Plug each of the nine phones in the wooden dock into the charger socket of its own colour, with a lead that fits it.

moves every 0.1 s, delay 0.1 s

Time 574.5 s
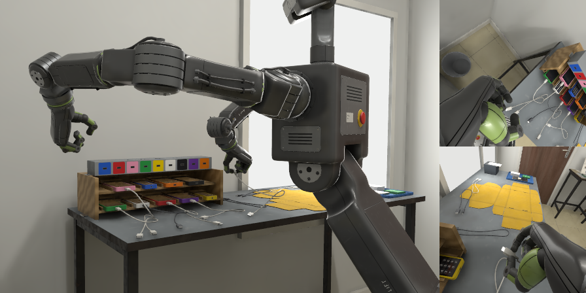C503 R510544615480589541589499545001t519536606i520558608m507545563r490543556l478542551e534469630 L418511507554541574564423496012t517472606i517434607m506457574r490460566l478461560e478476432

B508538547
B506530537
B505520526
B503510514
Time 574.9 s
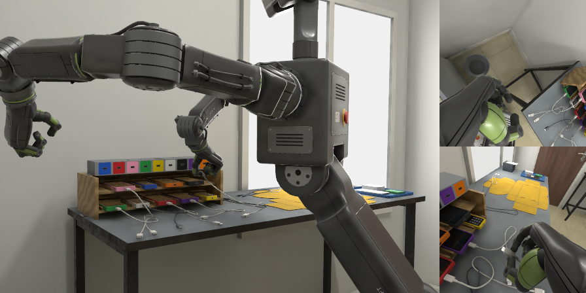C503 R490544595475589538583499556001t519536606i520558608m507545563r490543556l478542551e516469617 L412511477544541580564423504012t517472606i517434607m506457574r490460566l478461560e480476414

hold
hold
hold
hold
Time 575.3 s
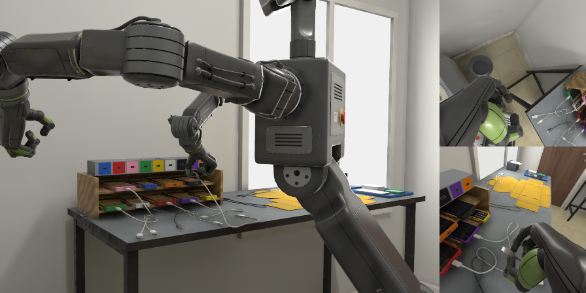C503 R487544592474589537582500558001t519536606i520558608m507545563r490543556l478542551e512469614 L412511472542541581564423506012t517472606i517434607m506457574r490460566l478461560e481476410

hold
hold
hold
hold
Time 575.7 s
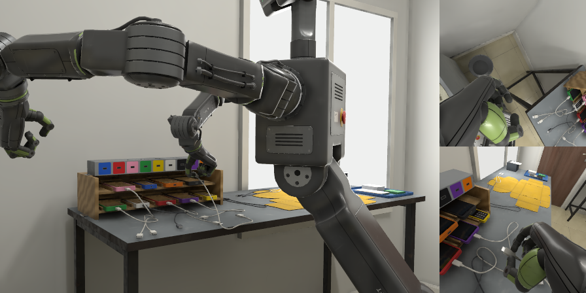C503 R486544592474589538582499558001t519536606i520558608m507545563r490543556l478542551e511469614 L411511471542541581564423506012t517472606i517434607m506457574r490460566l478461560e481476410

R502499501 L502498501
hold
R499499505498500499500e502497502
R496499514494501496500e507491507
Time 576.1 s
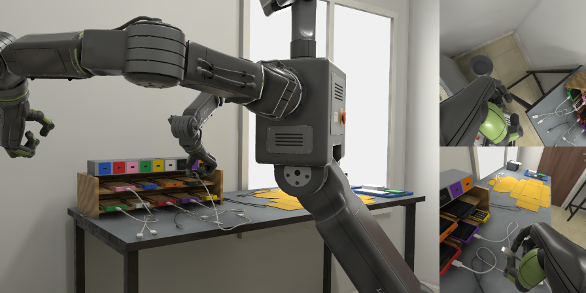C503 R486544592474589537582500558001t519536606i520558608m507545563r490543556l478542551e511469614 L412511472542541581564423506012t517472606i517434607m506457574r490460566l478461560e480476410

R494499523491501493500e511491512
R492499528489501491500e513497516
R490506531486502489500
R489517533482503486500
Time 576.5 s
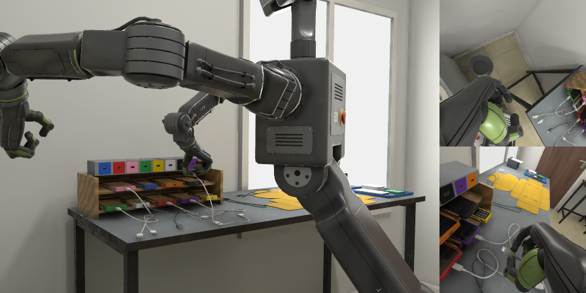C503 R484544600484595526582498556001t519536606i520558608m506545563r490543556l478542551e516466619 L411511471542541581564423506012t517472606i517434607m506457574r490460566l478461560e481476410

R488523533484502487500
R484522533490501493500
R484517528496500497500
R487511522
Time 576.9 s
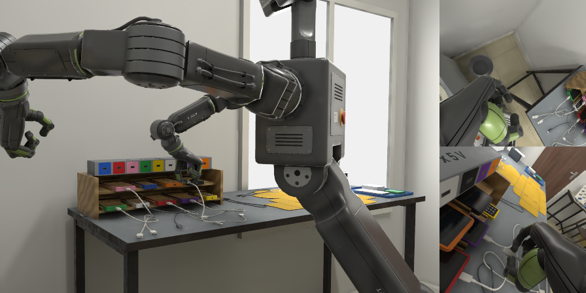C503 R478553614501600504584497554001t519536606i520558608m506545563r490543556l478542551e518475624 L411511472542541581564423506012t517472606i517434607m506457574r490460566l478461560e481476410

R489506517
R491504514
R495503510500500501500
R499501505
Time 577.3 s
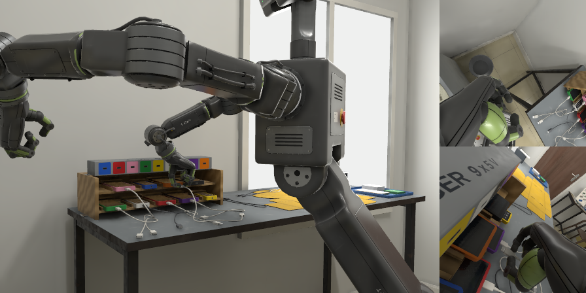C503 R472557622502600503584496554001t519536606i520558608m507545563r490543556l478542551e516479622 L412511471542541581564423506012t517472606i517434607m506457574r490460566l478461560e481476410

hold
hold
hold
hold
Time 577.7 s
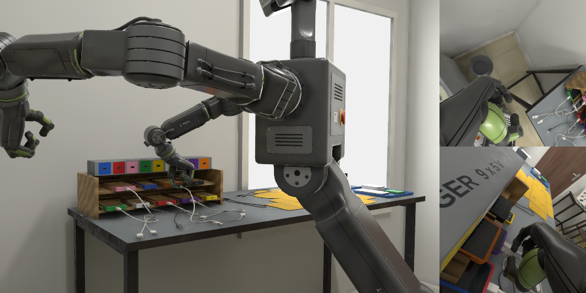C503 R471558623502600503584497554001t519536606i520558608m507545563r490543556l478542551e516480622 L412511471542541581564423506012t517472606i517434607m506457574r490460566l478461560e481476410

hold
hold
hold
R498498503499499501500
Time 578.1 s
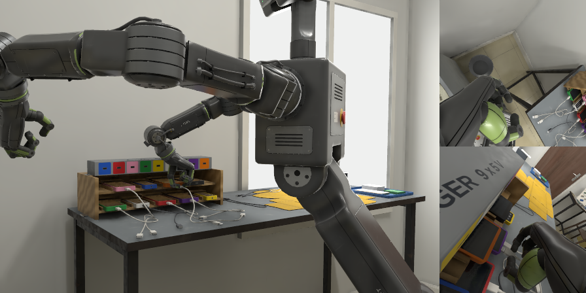C503 R471558623502600503584497554001t519536606i520558608m507545563r490543556l478542551e516480622 L411511471542541581564423506012t517472606i517434607m506457574r490460566l478461560e481476410

R496498506498498502500
R496498506498498502500
R497498505498499502500
R499498503
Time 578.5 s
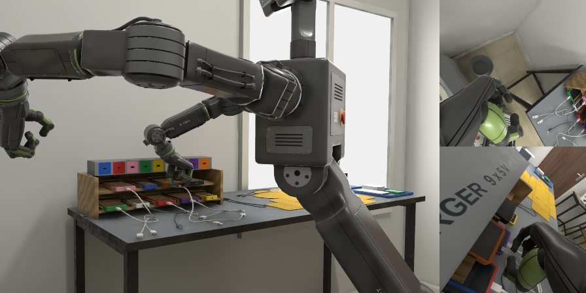C503 R469558624500600501583499556001t519536606i520558608m507545563r490543556l478542551e516480622 L411511471542541581564423506012t517472606i517434607m506457574r490460566l478461560e481476410

hold
R501499500
hold
hold
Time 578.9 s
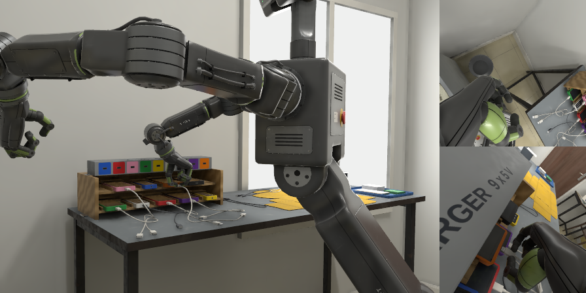C503 R469557625499600500583501556001t519536606i520558608m507545563r490543556l478542551e517479623 L412511471542541581564423506012t517472606i517434607m506457574r490460566l478461560e481476410

hold
hold
R502499500
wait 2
R501499501500499500500
R500498502
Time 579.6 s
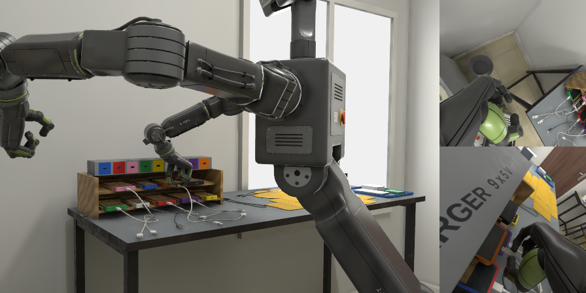C503 R469557625499600500582501557001t519536606i520558608m506545563r490543556l478542551e517479623 L411511471542541581564423506012t517472606i517434607m506457574r490460566l478461560e481476410

R500498503500499501500
R500499503
R500499503500502501500
R499499503499503502500
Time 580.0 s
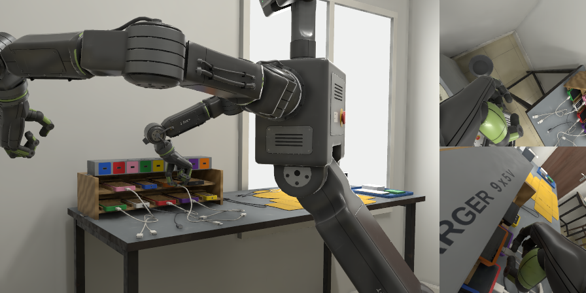C503 R468557626498600500583502556001t519536606i520558608m507545563r490543556l478542551e517479623 L412511471542541581564423506012t517472606i517434607m506457574r490460566l478461560e481476410

R498499503500504501500
R498499504501504499500t502515492i502484489
hold
hold
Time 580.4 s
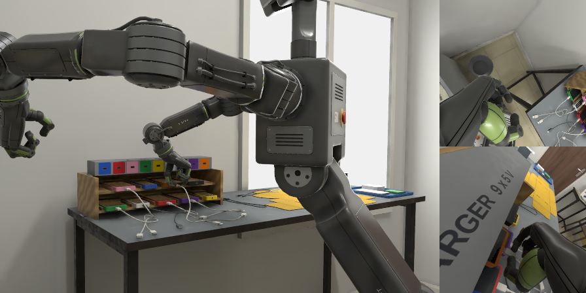C503 R467557626498600500585501553001t519535607i519558608m506545563r490543556l478542551e516480622 L412511471542541581564423506012t517472606i517434607m506457574r490460566l478461560e480476410

hold
hold
hold
R502500505499496502500t503519489i504482487
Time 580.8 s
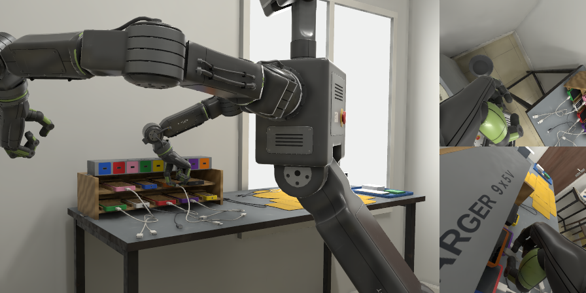C503 R467557626498600501585501553002t519535607i519558608m507545563r490543556l478542551e516480622 L412511471542541581564423506012t517472606i517434607m506457574r490460566l478461560e480476410

R502501506499493503500t503520488i504481486
R501500507499496503500
R500499506499501502500t503521487
R499499505499503501500
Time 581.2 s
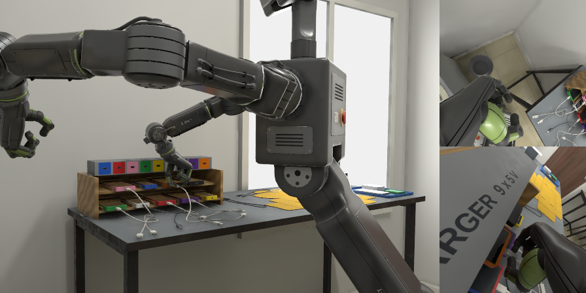C503 R467557627495600499582505558002t518535607i519558608m507545563r490543556l478542551e518479624 L412511471542541581564423506012t517472606i517434607m506457574r490460566l478461560e480476410

R499499505
hold
hold
R500498505t505524484i505478483
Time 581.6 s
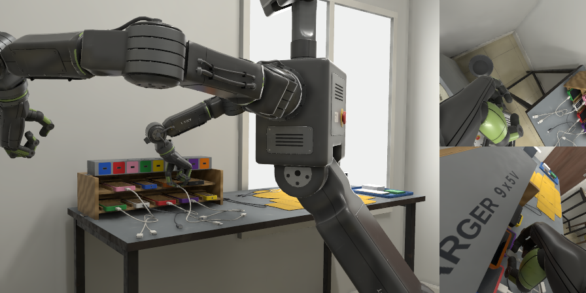C503 R467557627495600498583506556002t517535607i519558608m507545563r490543556l478542551e518480624 L412511471542541581564423506012t517472606i517434607m506457574r490460566l478461560e480476410

R499497505
R499497505501500499500t505525483
R499497505503500498500
R499498505503500497500
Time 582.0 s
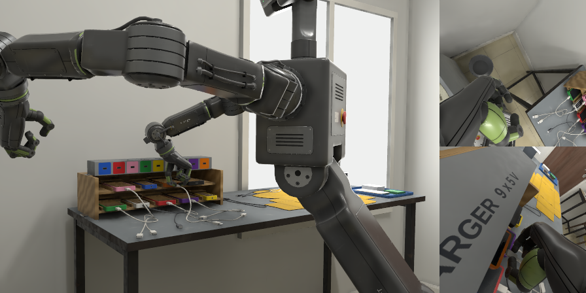C503 R467557628496600499583504556001t516535607i518558608m507545563r490543556l478542551e517480624 L412511471542541581564423506012t517472606i517434607m506457574r490460566l478461560e480476410

R498498505503500497500
R498498505502500498500
hold
R498498506498500504500t507524483i506477482
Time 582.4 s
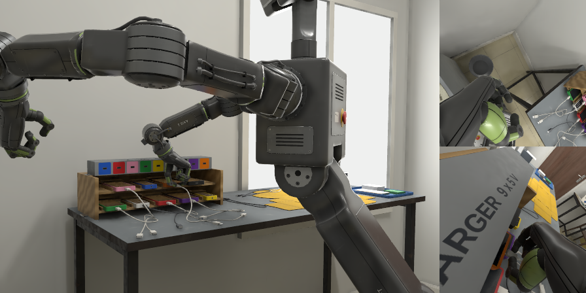C503 R467557628500600502583499556001t516536607i518558609m507545563r490543556l478542551e515481621 L412511471542541581564423506012t517472606i517434607m506457574r490460566l478461560e480476410

R498498506497500506500
R498498505503500498500
R498498505508501490500
R498498504505501494500
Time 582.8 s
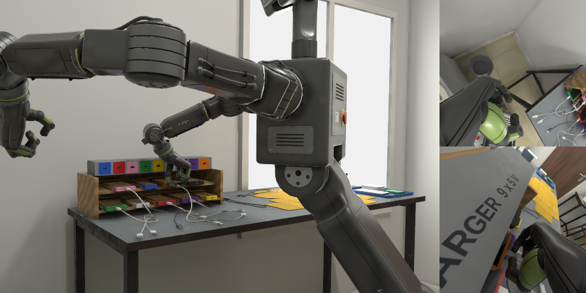C503 R467557628501600503583497556001t516536607i518558609m507545563r490543556l478542551e516481622 L412511471542541581564423506012t517472606i517434607m506457574r490460566l478461560e480476410

R499498505499500503500
R500498506497500505500
hold
hold
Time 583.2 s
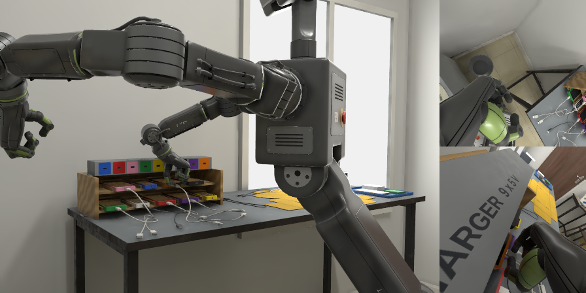C503 R467557628501600502583498556001t519535607i518557608m507545563r490543556l478542551e515481621 L412511472542541581564423506012t517472606i517434607m506457574r490460566l478461560e480476410

hold
R501498502500499502500t503523483i505479483
R502499502499498503500t503522485i505480485
R503499501498498503500t502520486i504482486
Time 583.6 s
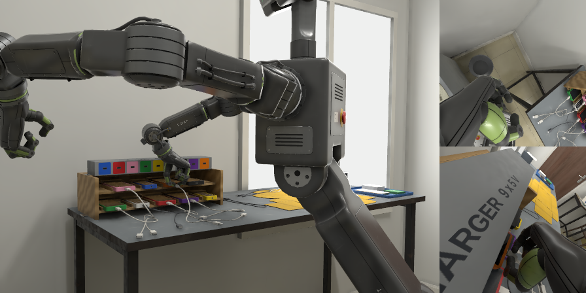C503 R467557628499600502582500557001t519535607i518557608m506545563r490543556l478542551e516480622 L411511471542541581564423506012t517472606i517434607m506457574r490460566l478461560e480476410

R504499500498498503500t501515491i503486491
Rt500506497i501495497
Rt500499500i500501500
Rt500497500i499503500
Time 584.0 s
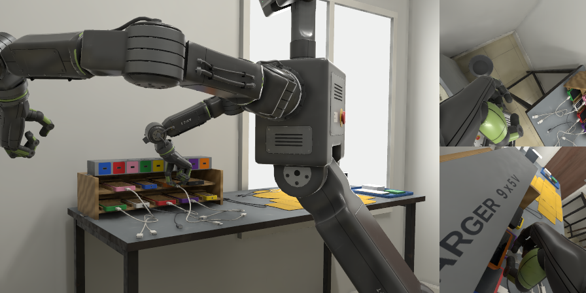C503 R467557628496600500581503559002t519535607i519557608m507545563r490543556l478542551e518479624 L411511472542541581564423506012t517472606i517434607m506457574r490460566l478461560e481476410

Rt500494500i499506500
Rt499494500i499507500m500499505r500498503l500499504
Rt499497499i500504500m500498507r500499503l500499503
Rt499500499m500498507r500498507l501498505
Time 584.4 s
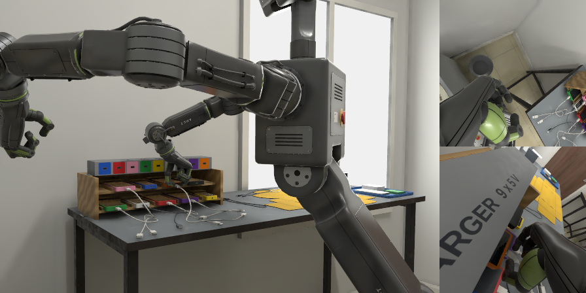C503 R467557628496600500581503559010t519529607i518564608m507544565r490542558l478541553e518479624 L411511471542541581564423506012t517472606i517434607m506457574r490460566l478461560e481476410

Rt499501499m500500506r500500504l500500503
R503499498m500500505r500500504l500500503
R505499495500499500500r500500502l500500503
R508499490r500500502l500500502
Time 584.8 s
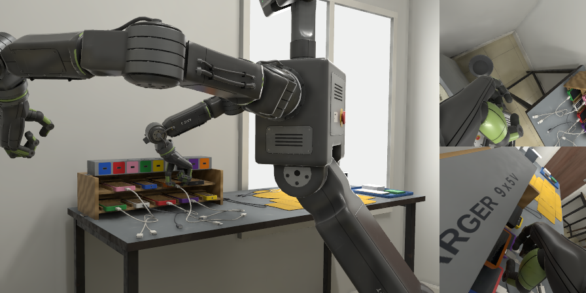C503 R468557627496600500580503559009t518530606i518564608m507543574r490541564l478540557e518479624 L411511471542541581564423506012t517472606i517434607m506457574r490460566l478461560e481476410

R511500487
R508500491499499500500r500499501l501500501
Rr500499501
R501499500500500500500
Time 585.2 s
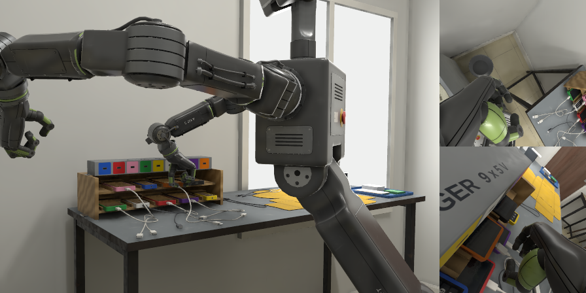C503 R471557623496600500580503560009t518530606i518564608m506543574r490541565l479540559e519478625 L412511471542541581564423506012t517472606i517434607m506457574r490460566l478461560e481476410

Rt500503500i500496500r500500501l500499501
Rt500504499i500496498m500500499r500499500l500499500
Rt500503500i500497500m500501500r500500501
Rt500504498i501495498m500500499r500500499
